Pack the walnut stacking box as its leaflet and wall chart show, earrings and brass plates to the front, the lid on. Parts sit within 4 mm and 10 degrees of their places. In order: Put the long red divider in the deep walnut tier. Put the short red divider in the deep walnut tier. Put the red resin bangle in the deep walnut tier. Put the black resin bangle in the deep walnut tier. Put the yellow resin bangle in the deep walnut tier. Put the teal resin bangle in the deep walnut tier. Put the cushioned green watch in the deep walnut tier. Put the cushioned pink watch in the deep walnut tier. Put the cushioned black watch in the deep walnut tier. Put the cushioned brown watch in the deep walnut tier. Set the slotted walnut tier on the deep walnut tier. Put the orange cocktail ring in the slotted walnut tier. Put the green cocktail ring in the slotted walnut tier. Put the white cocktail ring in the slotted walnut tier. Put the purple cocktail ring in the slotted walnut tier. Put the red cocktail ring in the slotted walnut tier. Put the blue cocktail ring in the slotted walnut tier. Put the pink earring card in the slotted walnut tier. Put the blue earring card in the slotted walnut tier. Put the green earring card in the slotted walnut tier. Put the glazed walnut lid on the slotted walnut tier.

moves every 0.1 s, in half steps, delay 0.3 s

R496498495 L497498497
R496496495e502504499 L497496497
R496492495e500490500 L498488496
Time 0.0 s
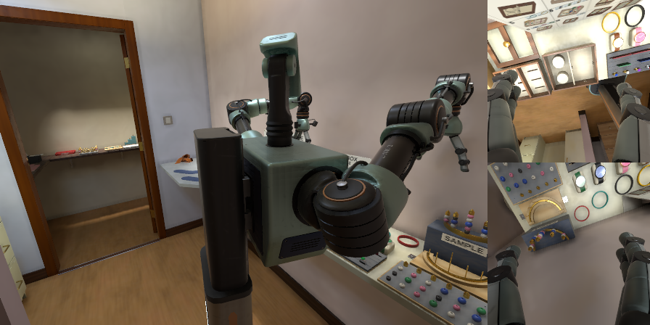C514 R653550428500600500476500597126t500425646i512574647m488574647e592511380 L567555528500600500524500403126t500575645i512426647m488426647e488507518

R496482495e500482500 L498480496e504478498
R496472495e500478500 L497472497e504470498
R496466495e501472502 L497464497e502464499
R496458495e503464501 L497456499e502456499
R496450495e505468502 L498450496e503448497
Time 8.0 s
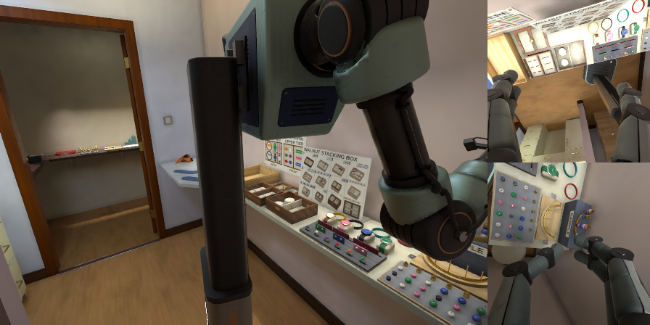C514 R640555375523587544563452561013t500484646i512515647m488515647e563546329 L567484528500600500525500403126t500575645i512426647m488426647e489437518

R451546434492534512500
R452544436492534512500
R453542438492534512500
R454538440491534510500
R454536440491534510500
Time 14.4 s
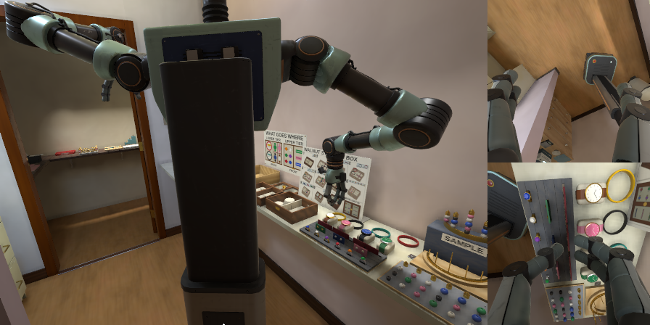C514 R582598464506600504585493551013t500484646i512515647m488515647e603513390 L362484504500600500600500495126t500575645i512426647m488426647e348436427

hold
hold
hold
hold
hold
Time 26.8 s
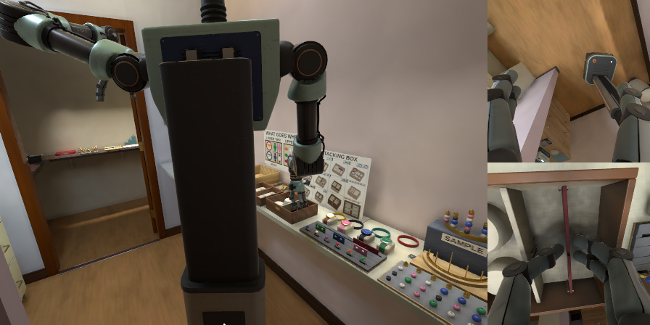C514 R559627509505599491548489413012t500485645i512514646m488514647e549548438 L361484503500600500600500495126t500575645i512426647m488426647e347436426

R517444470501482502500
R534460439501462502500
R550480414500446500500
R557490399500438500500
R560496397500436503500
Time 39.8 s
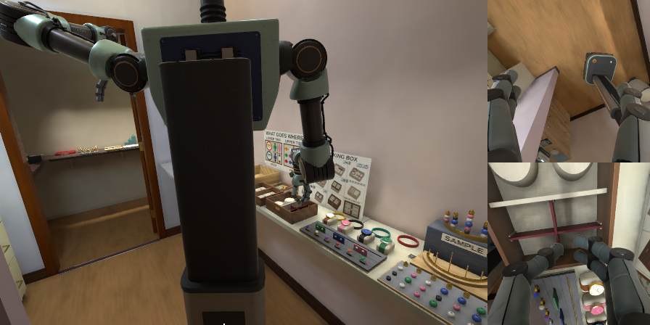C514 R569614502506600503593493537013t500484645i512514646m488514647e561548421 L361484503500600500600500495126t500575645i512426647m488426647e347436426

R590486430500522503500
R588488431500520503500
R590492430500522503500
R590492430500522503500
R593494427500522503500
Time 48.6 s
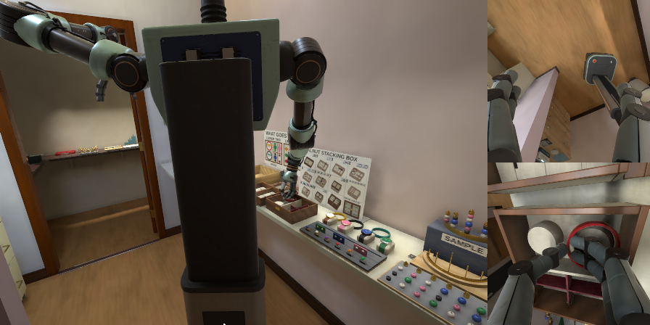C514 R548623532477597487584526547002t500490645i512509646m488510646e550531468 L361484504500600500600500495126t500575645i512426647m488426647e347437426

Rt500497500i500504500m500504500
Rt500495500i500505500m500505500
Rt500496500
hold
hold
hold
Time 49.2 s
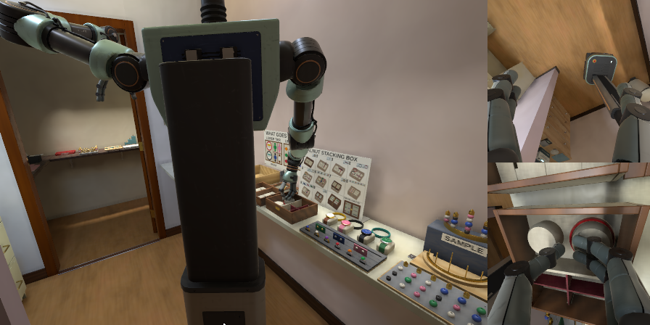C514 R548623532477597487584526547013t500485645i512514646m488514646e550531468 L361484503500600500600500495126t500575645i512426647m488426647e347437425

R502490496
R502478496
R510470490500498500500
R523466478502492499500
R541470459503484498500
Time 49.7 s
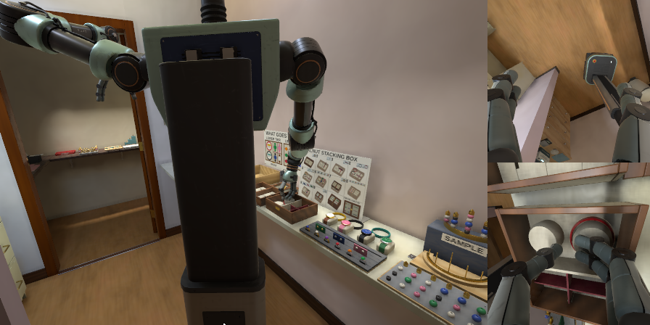C514 R548621532477597487584526547016t500483645i512516646m488516646e550533467 L361484504500600500600500495126t500575645i512426647m488426647e347437426

R561480439504478495500
R574490429505476494500
R579494425505474494500
R579496425505472494500
R579500425505472494500
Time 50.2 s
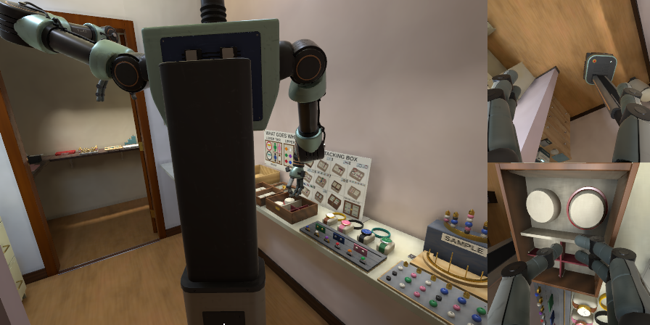C514 R560615520483598487577521560016t500483645i512516646m488516646e558541450 L361484503500600500600500495126t500575645i512426647m488426647e347437426

R577502426505472494500
R579502425506472495500
R579504422506472495500
R576504425506474495500
R576506428508474497500
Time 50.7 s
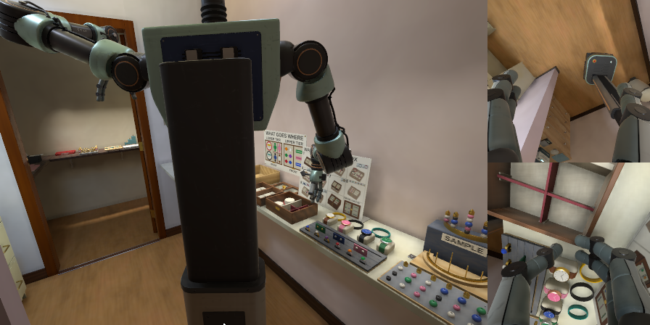C514 R582615500492599490559513579016t500483645i512516646m488516646e573543429 L361484503500600500600500495126t500575645i512426647m488426647e347436426

R577508426509472496500
R571508431508474497500
R565510436506478498500
R555510446506482498500
R546510455506484498500
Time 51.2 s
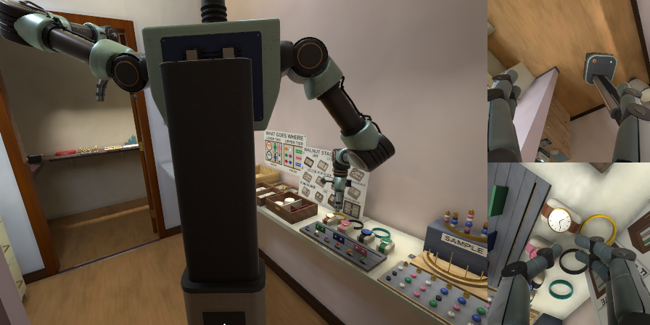C514 R602617481498600495538505592016t500483645i512516646m488516646e590532410 L361484503500600500600500495126t500575645i512426647m488426647e347436426

R535510466504488499500
R525512474503490498500
R514508485
R507504492
hold
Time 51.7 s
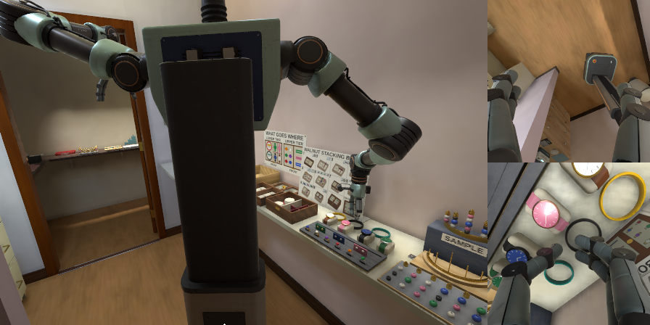C514 R613620471500600500525500597016t500483645i512516646m488516646e597524402 L361484503500600500600500495126t500575645i512426647m488426647e348436426

hold
hold
hold
R499516498
R499536498
R499544498
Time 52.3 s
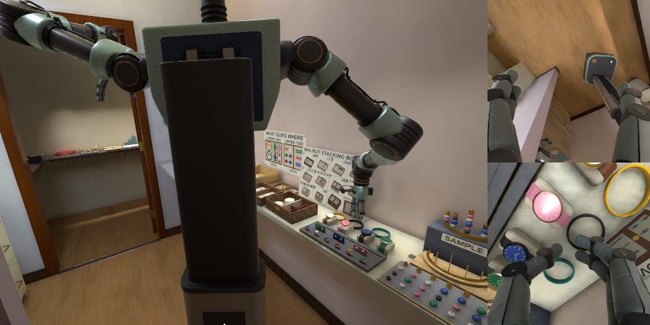C514 R614621470500600500524500597016t500483645i512516646m488516646e597524402 L361484503500600500600500495126t500575645i512426647m488426647e348436426

R499542498
R499534498
R499522498
R499510498
hold
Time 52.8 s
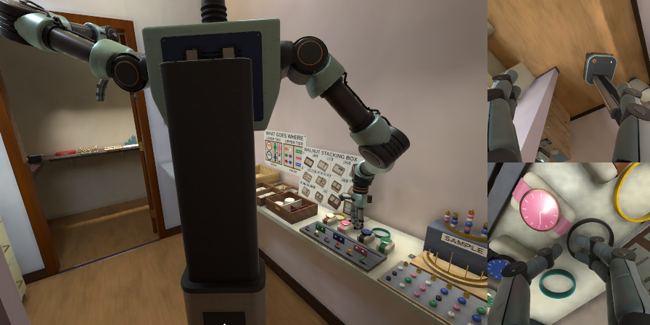C514 R614631470500600500524500597016t500483645i512516646m488516646e591532406 L361484503500600500600500495126t500575645i512426647m488426647e348436426

hold
Rt500504500i500496500m500496500
Rt500505500m500495500
Rt500505500i500496500
Rt500505500i500496500m500495500
Rt500505500i500496500m500495500
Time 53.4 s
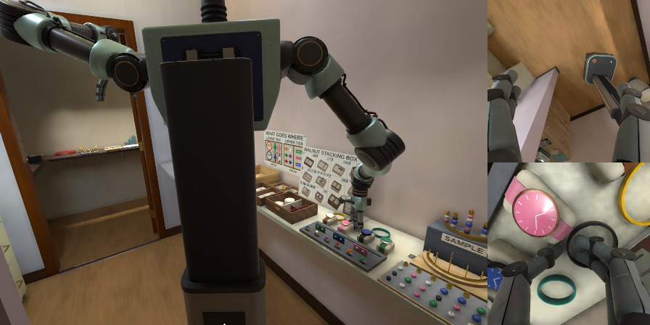C514 R614632470500600500524500597010t500486645i512514646m488513647e590532407 L361484503500600500600500495126t500575645i512426647m488426647e348436426

Rt500500499i500495500m500498500
Rt500503498i500498499m500498499
R500500497t500508496i500495497m500494497
Rt500514494i500493496m500491496
Rt500514494i500492497m500491496
R500496497i500492497m500491496
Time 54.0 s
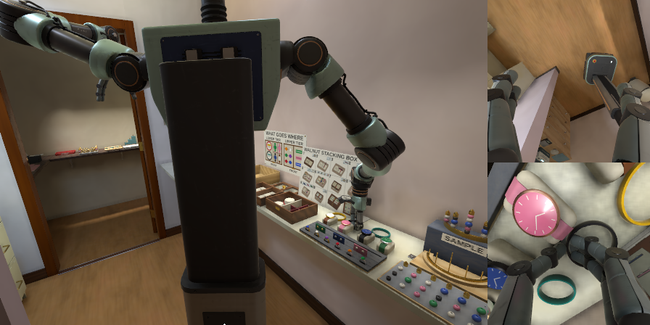C514 R614632470500600500524500597005t500488645i512510647m488510647e590532407 L361484503500600500600500495126t500575645i512426647m488426647e348436426

R500486497t500512495
R502472499
R502452499
R497438502
R478434511498498501500
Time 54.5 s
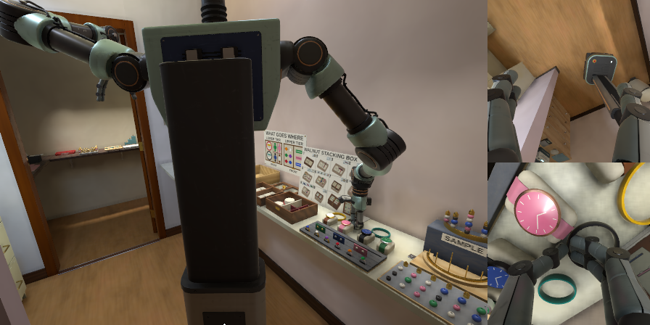C514 R614631470500600500524500597002t500491645i512510646m488509646e592531405 L361484503500600500600500495126t500575645i512426647m488426647e348436426

R457436525497496502500
R433450541495494504500
R419470552494492502500
R412480556493492500500
R412484556493492500500
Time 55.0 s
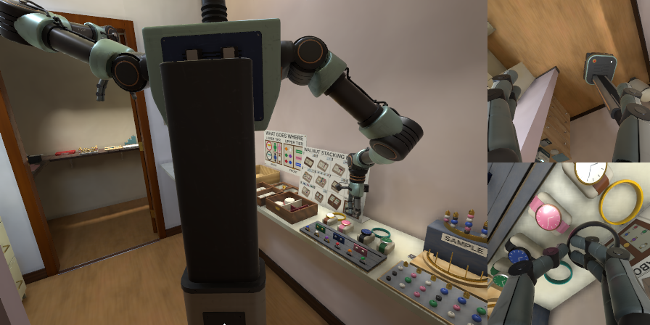C514 R607615474500600499522501597002t500491645i512510646m488509646e596526403 L362484503500600500600500495126t500575645i512426647m488426647e348436426

R411488555494492502500
R411490555494492502500
R413492554493492500500
R411494555493492500500
R413496554493494500500
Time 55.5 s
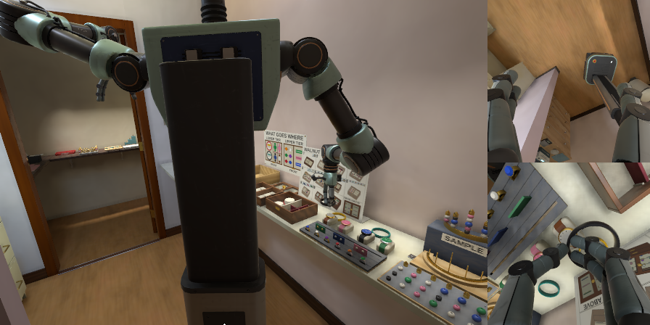C514 R584611489498600492515508599002t500491645i512510646m488509646e577542417 L361484503500600500600500495126t500575645i512426647m488426647e348436426

R409496556494494499500
R412498556496492501500
R415500554496492501500
R423500548494494499500
R431502542494494499500
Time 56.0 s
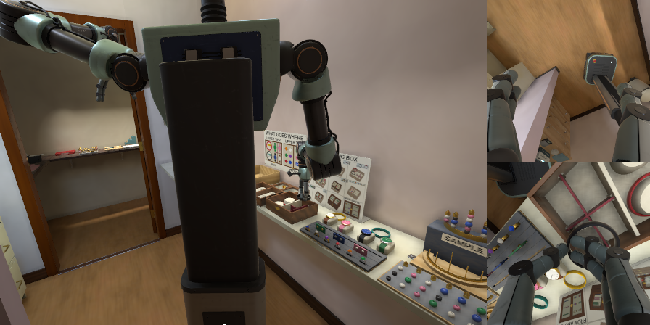C514 R559610504499599486508514599002t500491645i512510646m488509646e552548435 L361484503500600500600500495126t500575645i512426647m488426647e347436426

R444504535496494501500
R453506528498496501500
R467508520498498501500
R480510510500498500500
R492506503
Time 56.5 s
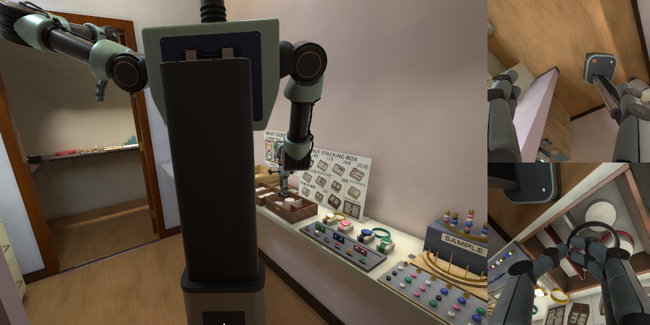C514 R541611516500598481502519598002t500491645i512510646m488509646e537544449 L361484504500600500600500495126t500575645i512426647m488426647e347437426

R497500500
hold
hold
R502514499494500502500
R502530499488500501500
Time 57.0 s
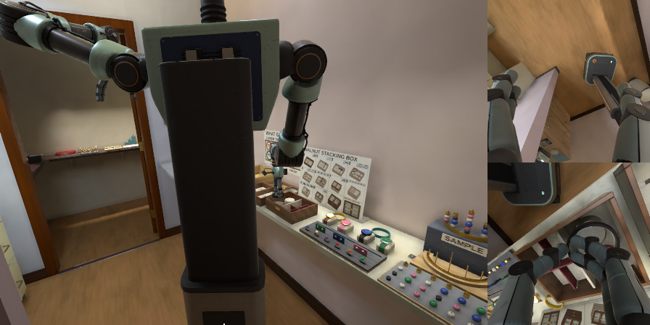C514 R536612519500598481501519598002t500491645i512510646m488509646e535543451 L361484503500600500600500495126t500575645i512426647m488426647e347437425

R501538502490500500500
R502538499496500501500
R502530496498500501500
R502520496
R502506499
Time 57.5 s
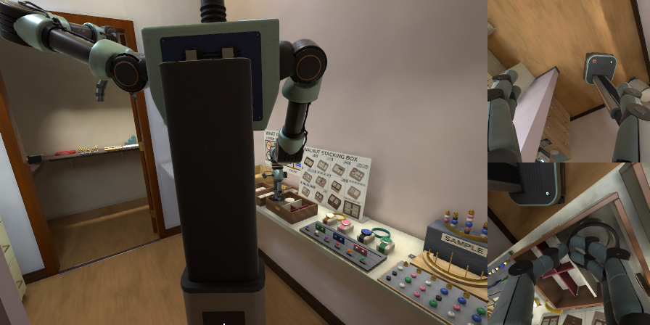C514 R536619519500597474501526597002t500491645i512510646m488509646e536540458 L361484504500600500600500495126t500575645i512426647m488426647e347437426

hold
hold
hold
Rt500506497i500495498m500495498
Rt500499500i500499500m500499500
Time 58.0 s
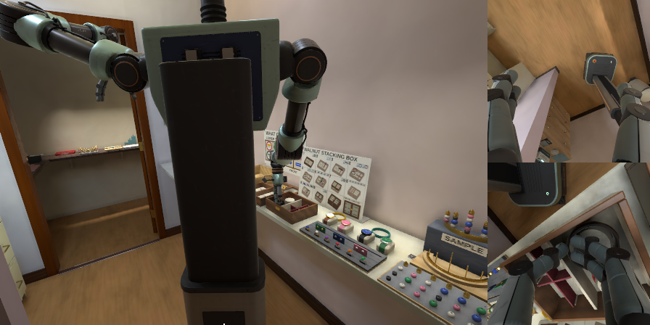C514 R536623519499596474501526596002t500491645i512510646m488509646e536539459 L361484503500600500600500495126t500575645i512426647m488426647e347437426

Rt500498500i500502500m500501500
Rt500498500i500503500m500503500
Rt500497500i500504500m500504500
Rt500495500i500505500m500505500
Ri500503500
hold
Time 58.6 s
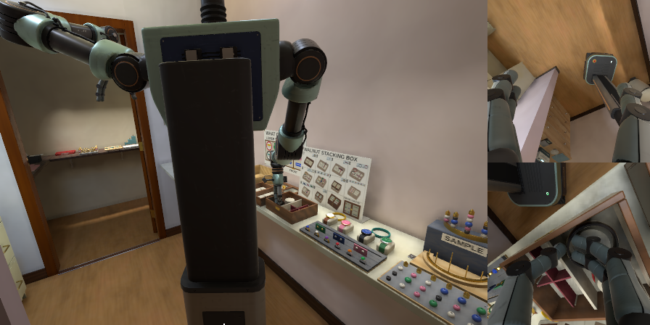C514 R536623519499596474501526596008t500487645i512513646m488512647e536539459 L361484503500600500600500495126t500575645i512426647m488426647e347437426

hold
hold
R503492498
R505482496
R516476491502500499500
R537474482504500499500
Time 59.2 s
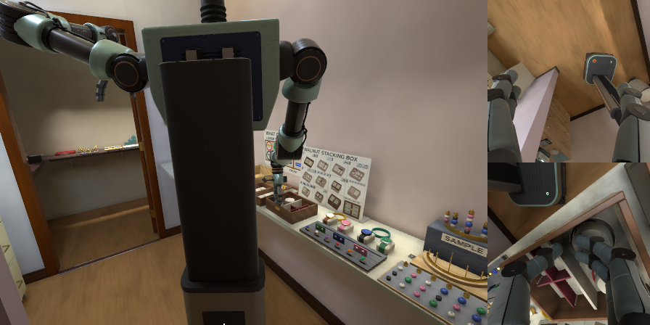C514 R536622519499596474501526596015t500483645i512516646m488516647e536539459 L361484503500600500600500495126t500575645i512426647m488426647e347437426

R560478470506500501500
R579482462508500501500
R589486458510498500500
R596488455510498500500
R595492456510498500500
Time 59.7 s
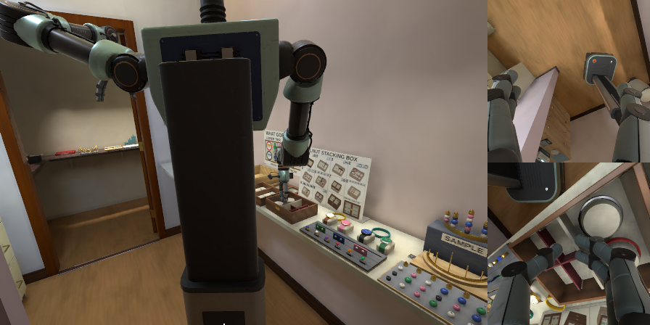C514 R547616514500598478501522598015t500483645i512516646m488516647e543545448 L361484503500600500600500495126t500575645i512426647m488426647e347437426

R596494455510500500500
R593496457510500500500
R595500456510498500500
R596502455510498500500
R593502454511498502500
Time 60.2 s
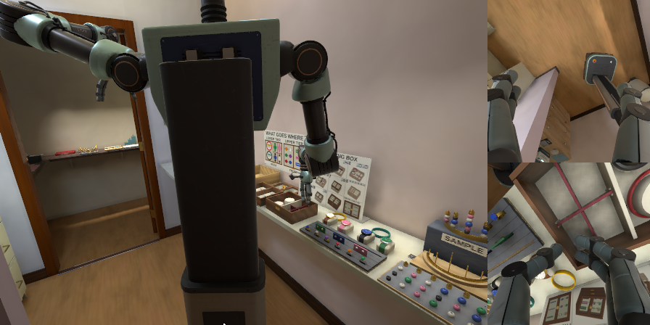C514 R575615502500599489500511599015t500483645i512516646m488516647e563546431 L361484503500600500600500495126t500575645i512426647m488426647e347437426

R587502459511500502500
R578504464508500501500
R566510468507500500500
R552514476
R537516482504498499500
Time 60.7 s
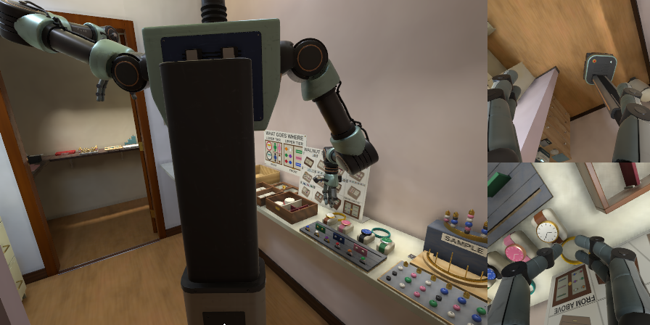C514 R597616492500600497499503600015t500483645i512516646m488516647e584538418 L361484503500600500600500495126t500575645i512426647m488426647e347436426

R516520491503498500500
R502518493
hold
R499500498
hold
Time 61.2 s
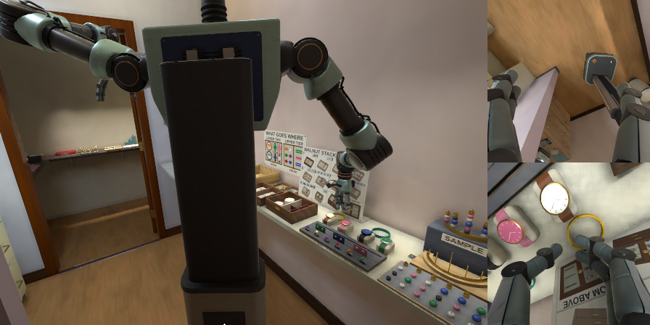C514 R605620488499600500498500600015t500483645i512516646m488516647e587535416 L361484503500600500600500495126t500575645i512426647m488426647e348436426

hold
R502518499
R502536499
R500544500
R500542500
R499534498
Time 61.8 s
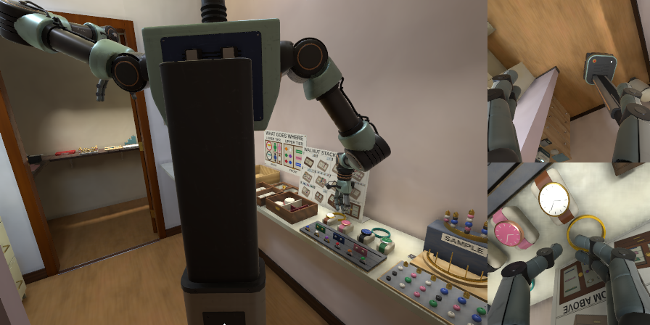C514 R605625488499600500498500600015t500483645i512516646m488516647e585537417 L361484503500600500600500495126t500575645i512426647m488426647e347436426

R500520497
R500510497
hold
hold
hold
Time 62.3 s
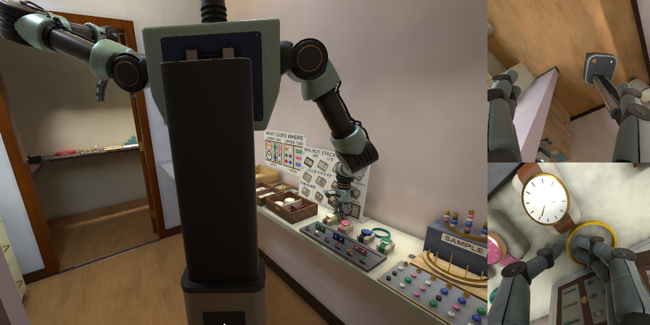C514 R605633489500600500498500600015t500483645i512516646m488516647e581539421 L361484503500600500600500495126t500575645i512426647m488426647e347436426

Rt500504500i500496500m500496500
Rt500505500m500495500
Rt500505500i500496500m500495500
Rt500505500i500495500m500495500
Rt500505500m500495500
Rt500501500i500495500m500497500
